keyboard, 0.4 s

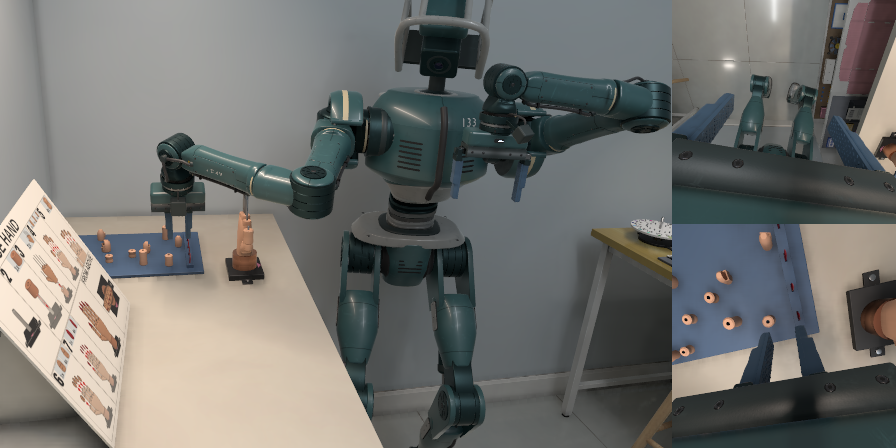R -315 489 1208, -7 96 28, 97 -1 26, 27. L 309 306 1061, 0 100 0, -100 0 -6, 110. Base. Camera 586, 3 34 94, 100 -7 0

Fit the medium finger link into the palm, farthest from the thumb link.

R> a22 f25 w7 i1
